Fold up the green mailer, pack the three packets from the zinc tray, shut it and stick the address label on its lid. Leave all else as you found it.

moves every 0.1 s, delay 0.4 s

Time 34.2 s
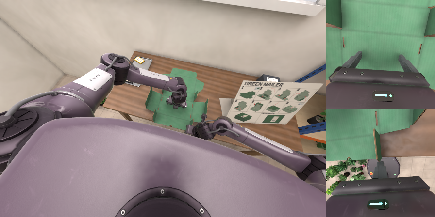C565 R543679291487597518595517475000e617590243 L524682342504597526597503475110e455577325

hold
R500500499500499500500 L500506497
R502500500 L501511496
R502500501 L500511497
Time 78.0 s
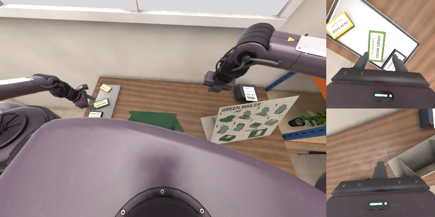C565 R560619332506597523596500473000e612533272 L382671336524597511541500409070e375550272

hold
hold
hold
hold
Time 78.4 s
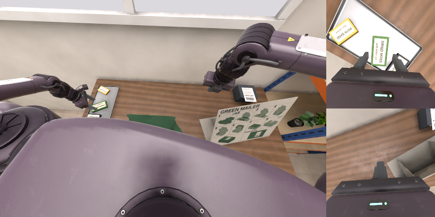C565 R560618332506597523596500473000e613533274 L382671336524596511541500409070e376550275

hold
hold
hold
L502515501
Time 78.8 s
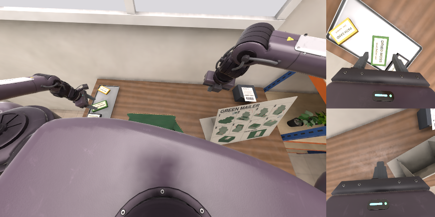C565 R560619333506597523596500473000e613533274 L382671337524596511542500409070e376550275

L503530503500501501500
L503528502
L502518500
L500507498
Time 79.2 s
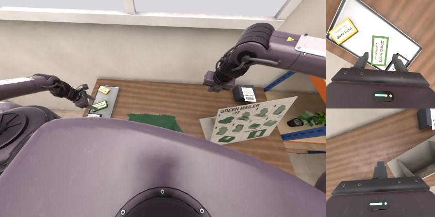C565 R560618333506597524596500473000e613533275 L382672337524596511542500409070e376550276

hold
L500498498
L501499499
L501499500500500500496
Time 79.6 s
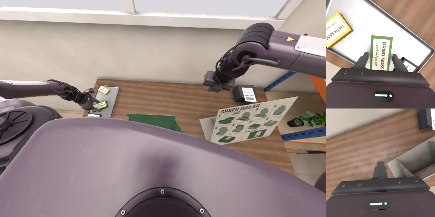C565 R560619333506597523596500473000e613533274 L383683338524597510540500409070e380554285

hold
L500499499500500500496
L500499498500500500496
L501499498
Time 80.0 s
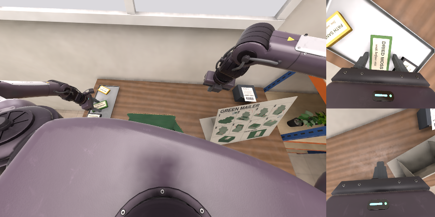C565 R560618333506597524596500473000e613533274 L383683338523597511541500409070e380554286

hold
hold
L500499499500500500496
hold
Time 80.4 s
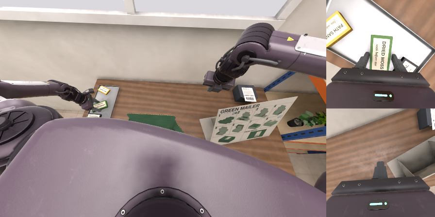C565 R560619333506597523596500473000e613533274 L383683338524597510541500409066e380554285

L501499499500500500496
hold
L501499499501500500496
L501497499501500500505
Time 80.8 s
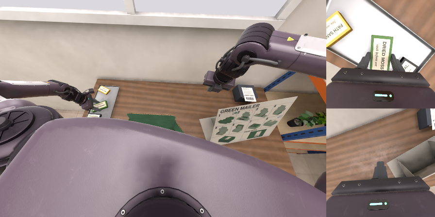C565 R560619333506597523596500473000e613533274 L383683338524597510541500409058e380554286

L501486499
L501476501500498500500
L504481510500492500500
L508492521500486500500
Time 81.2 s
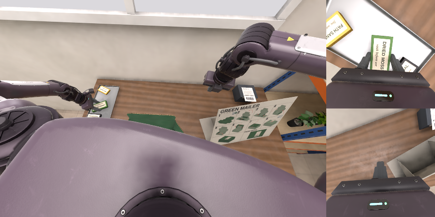C565 R560619333506597523596500473000e613533274 L383683338524597511541500409056e380554285

L509497527500483500500
L509497528500483500500
L509497526500483500500
L509497525500482500500
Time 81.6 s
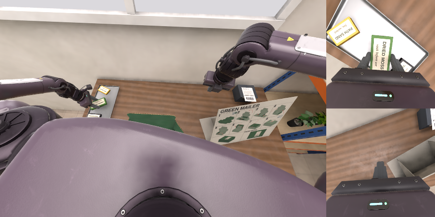C565 R560618333506597523596500473000e613533275 L384676342523597513548500412056e378552281

L509496526501482500500
L509496526501483500500
L509497526500483500500
L508498524500484500500
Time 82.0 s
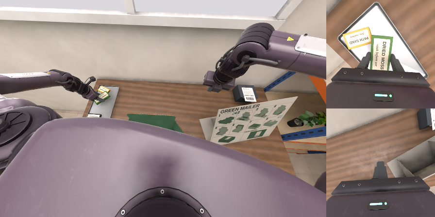C565 R560619333506597523596500473000e613533274 L388676353519597518570500428056e380553286

L505498514500490501500
L502498503
hold
L500498498
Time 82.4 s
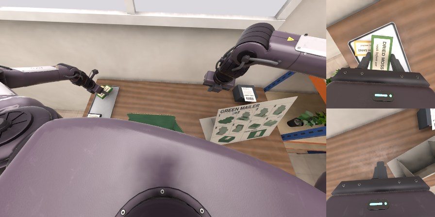C565 R560618333506597523596500473000e613533274 L391675366514596522586500449056e384555293

hold
hold
L484503508
L469507515
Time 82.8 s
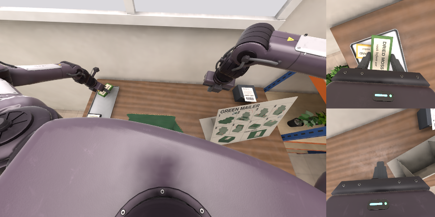C565 R560618333506597523596500473000e613533274 L392675368512597523589500454056e385556295

L477509511
L493508503500499500540
L501504499500499500540
L501499498501500501540
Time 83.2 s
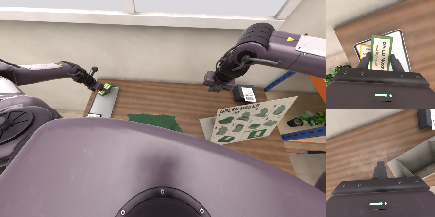C565 R560618333506597523596500473000e613533274 L386676371512597523589500454056e386557297

L501498498501500501540
L501498498500500500540
L501499499500500500533
hold
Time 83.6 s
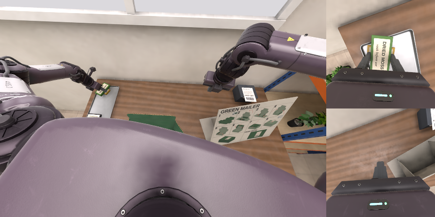C565 R560619333506597523596500473000e613533274 L383679373512597523589500455056e390561300

hold
L501499498
L501502498
L501505498
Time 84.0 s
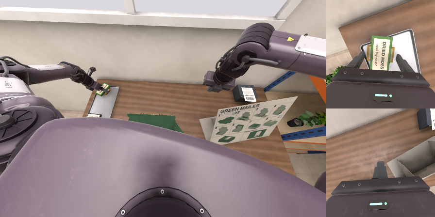C565 R560618333506597523596500473000e613533274 L383679373511597523589500455098e389561300

L501504499
L500501499
hold
hold
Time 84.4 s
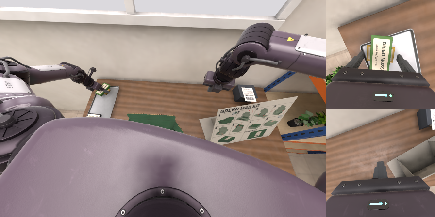C565 R560618333506597523596500473000e613533274 L383680373511597523589500455097e390561300

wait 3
L501497499
hold
L500498498
L500499498
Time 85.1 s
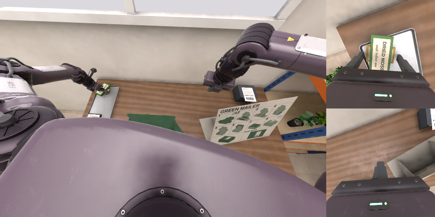C565 R560618333506597523596500473000e613533274 L383681373511597523589500455097e390562301

hold
L501499499500500500496
hold
L501499498500500500496
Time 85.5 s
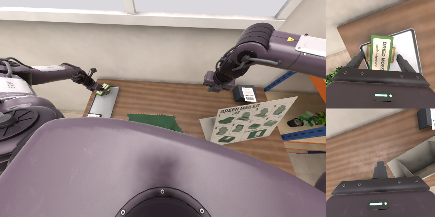C565 R560619333506597523596500473000e613533274 L383681373511597523589500455097e390562301

L501498498500500500496
hold
hold
L501499499500500500496
hold
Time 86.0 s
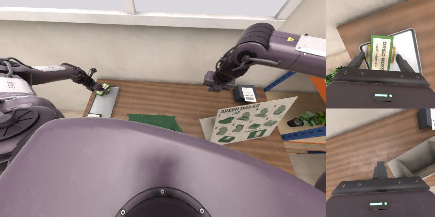C565 R560619333506597523596500473000e613533274 L383681373512597523589500455093e390562301

L501499499500500500496
hold
L500499498500500500496
L500499498500500500505
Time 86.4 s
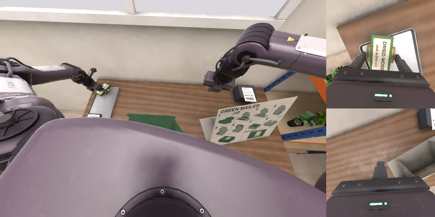C565 R560618333506597523596500473000e613533274 L383681373512597523589500455085e390562301

L500492498
L501480498
L500477487501497500500
L497485464501492500500
L495493448500488500500
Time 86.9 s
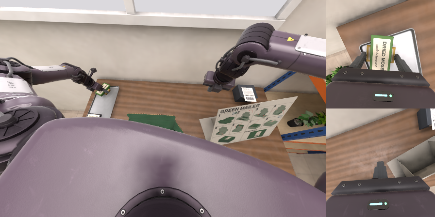C565 R560619333506597523596500473000e613533274 L383681372512597523589500455084e390562301

L495495444500487500500
L496496445500487499500
L496497446500487499500
L496497446500487500500e490487462
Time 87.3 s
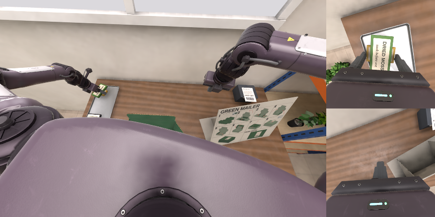C565 R560619332506597523596500473000e613533273 L382674362509597524593501462084e383556291

L496497445500487500500e493488462
L497497457500491500500e496492470
L499498479500496500500e499496488
L500499495
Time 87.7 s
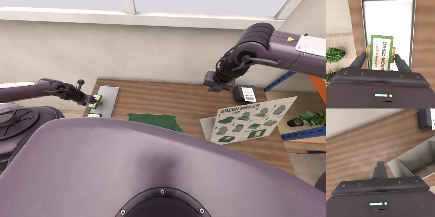C565 R560618333506597523596500473000e613533274 L380673339504597525598500482084e376549274

hold
hold
hold
L500503481
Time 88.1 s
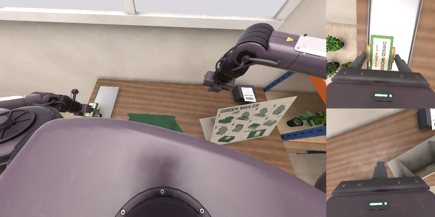C565 R560619333506597524596500473000e613533275 L379672325501597526600500493084e374545262

L499507467
L499509475
L500508491500500500523
L501505499
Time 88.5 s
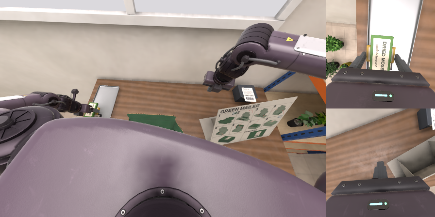C565 R560619333506597523596500473000e613533274 L379673324501597526600500493084e374545261

hold
hold
hold
hold
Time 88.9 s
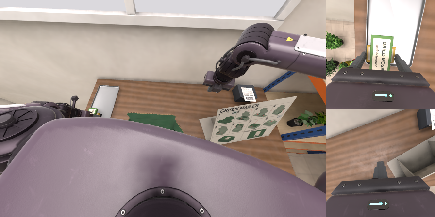C565 R560619333506597524596500473000e613533275 L378677317501597526600500493084e374544260

hold
hold
L501501500
L501507500
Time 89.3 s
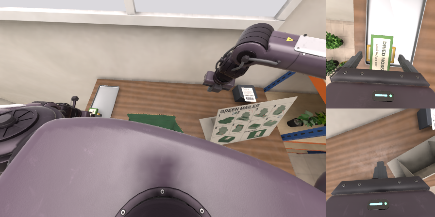C565 R560619333506597523596500473000e613533274 L378677316501597526600501493107e374544260

L500513499e502505518
L500509498e501504514
L501503498e501501506
hold
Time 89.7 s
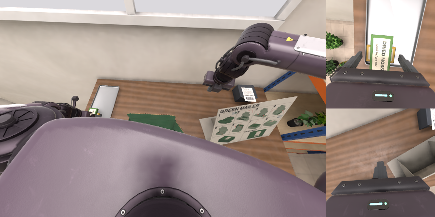C565 R560619333506597523596500473000e613533275 L378678317501597526600500493107e374544261

hold
L500498499501500500496
hold
L501499499500500500496
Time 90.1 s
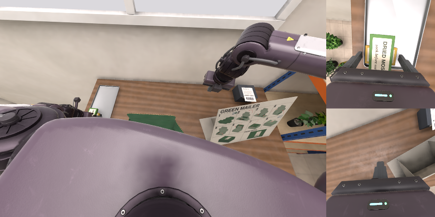C565 R560619333506597523596500473000e613533274 L378681316501597526600500493107e374545265

hold
hold
L500499499500500500496
hold
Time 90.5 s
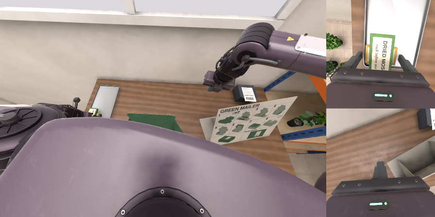C565 R560618333506597523596500473000e613533275 L378681316501597526600500493107e374545265

L501499499500500500496
hold
L501499499500500500496
hold
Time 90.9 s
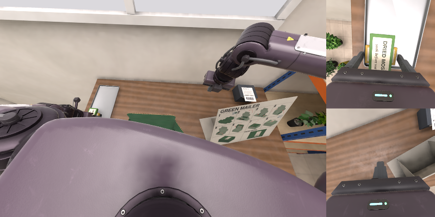C565 R560618333506597523596500473000e613533274 L378681316501597526600500493099e374545265

hold
L500497499500500500496
L500486499500500500496
L501474499500500500505
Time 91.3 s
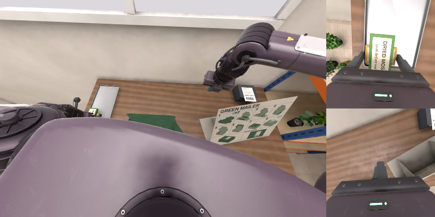C565 R560618333506597523596500473000e613533275 L378681316502597526600500493094e374545265

L505465499
L511463501501501500500
L525474508501503500500
L539487514500505500500
L546493517500505500500
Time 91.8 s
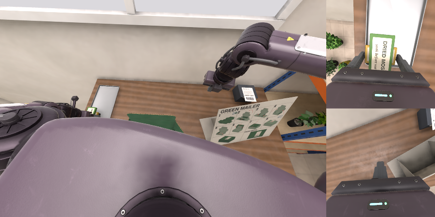C565 R560618333506597523596500473000e613533274 L378675316502597525600500493093e374542260

L546494517500505500500
L546494516500505500500
L546493514500505500500
L546493513500505500500
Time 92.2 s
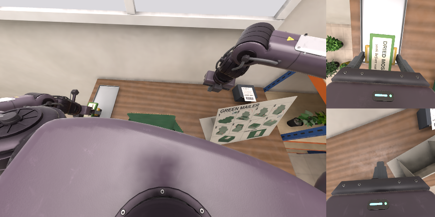C565 R560618333506597524596500473000e613533275 L389664320503597526599500489093e374539256

L546493515500506499500
L546493516500506499500
L543494514501505500500
L526496508
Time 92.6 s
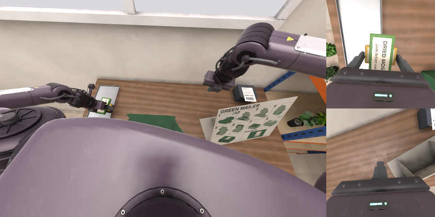C565 R560619333506597523596500473000e613533274 L409662327504597525598500481093e374543264

L509497502
hold
L499499497500500500500
hold
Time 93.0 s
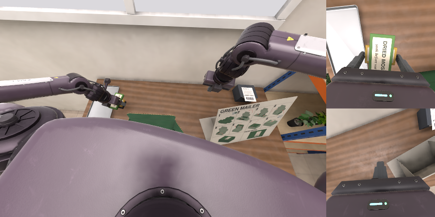C565 R560618333506597523596500473000e613533274 L428660335507597525596500473093e376549276

L501499499 B493499503
B482498510
B469497517
B458495523
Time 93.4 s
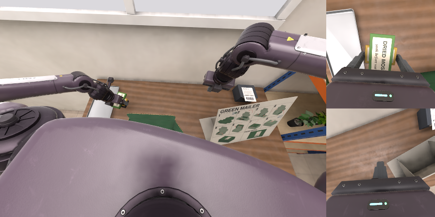C565 R560618333507597523596500473000e613533274 L430660335507597525596500473093e377549278

B448494528
B442493531
B439493533
B438492533
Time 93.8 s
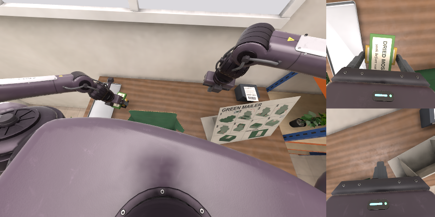C565 R559619331506597523596500473000e612533271 L430660334507597524596500473093e376549275

B440492532
B444493531
B452494527
B461496521
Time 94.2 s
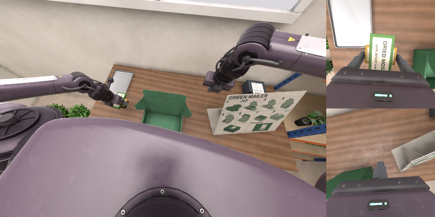C565 R560618333507597524596500473000e613533274 L430659335507597525596500473093e377549278

B472497515
B485498509
hold
hold
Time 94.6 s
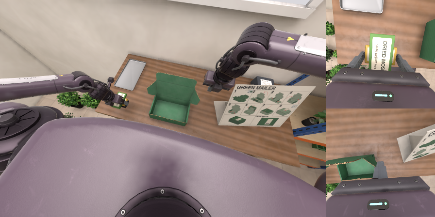C565 R560618334507597524596500473000e613533276 L430659336507596525596500473093e377550279

hold
hold
hold
hold
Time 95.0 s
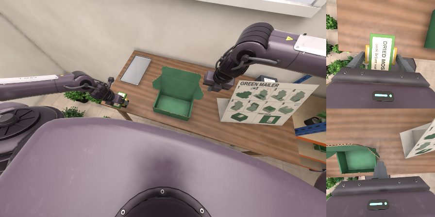C565 R560618334507597524596500473000e613534276 L430659337507596525596500473093e378550280

hold
hold
hold
hold
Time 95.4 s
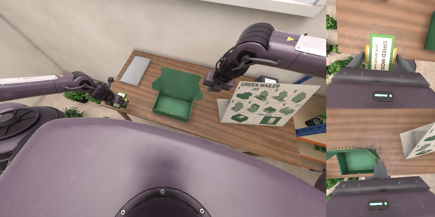C565 R560619333506597523596500473000e613533274 L430660335507597525596500473093e377549277

R495494499501500503500 L520495499
R489488500501500506500 L540492499
R488486502501500507500 L549491500
R489487503501500507500 L550491502
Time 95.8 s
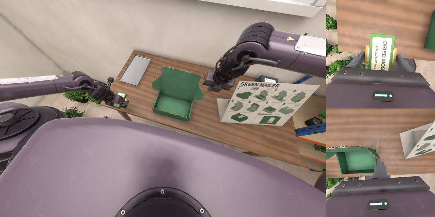C565 R560618333506597523596500473000e613533274 L430660335507597525596500473093e377550278

R488486503501500507500 L549491501
R487486501501500507500 L548491501500501500500
R487486501501500507500 L547491501e531512539
R488487501501500507500 L547491500e536510539
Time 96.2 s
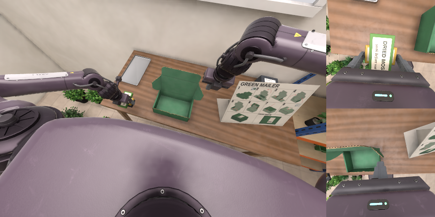C565 R556615334500597524596507473000e614533274 L444658336507597525596500473093e381554287

R489488503501500506500 L548493500e539510537
R489491505500500505500 L548497499e542512533
R490495510499500503500 L547503498e544513529
R491499513498500502500 L546507498e546514524
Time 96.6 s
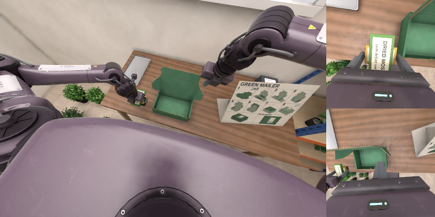C565 R550609335490596525595517473000e614533272 L465654337507597525596500472093e391560303

R491501514498499501500 L546508501e546513520
R492501514498499500500 L546506505e546510516
R492501514498500500500 L545504508e546507513
R492500513498500501500 L542506510
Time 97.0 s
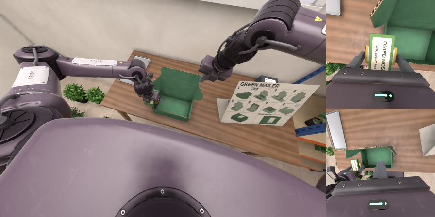C565 R545605338483595525593524473000e613532273 L485654338507597525596500472093e409565318

R492500513498499501500 L528520507
R492500514498499501500 L511535502
R490500514498499501500 L500544499
R490500513498500500500 L497544498e506517494
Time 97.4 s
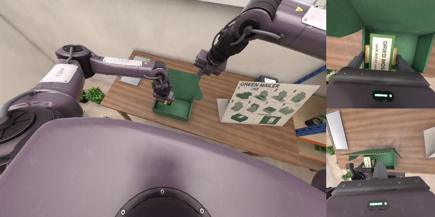C565 R541606345482596522593524473000e607532279 L505657340507597525596500472093e429570326

R494500507499500500500 L497532499
L499518499
R501499499 L499510498
L500506498
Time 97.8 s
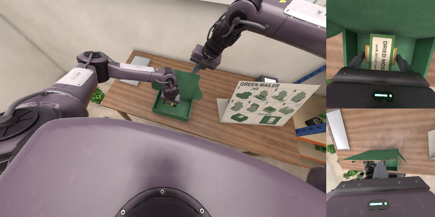C565 R537606352480596518593524473000e600532284 L513671342507597525596501472093e438577325

hold
L499503499
hold
hold
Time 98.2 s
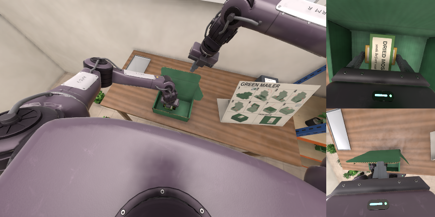C565 R536606354480597517593524473000e598532286 L513681342507597525596500472093e440580323

R500508499
R500515497
R498512491e503504499
R496505485e504499497
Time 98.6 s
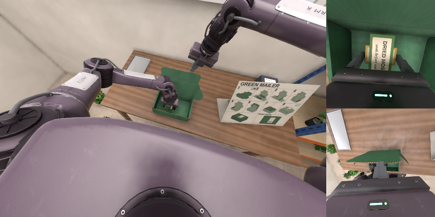C565 R536606354480596517593524473000e598532287 L513681343507597525596500472093e440580324

R494507479
R494511477
R495514480501500500500
R496518485503501499500
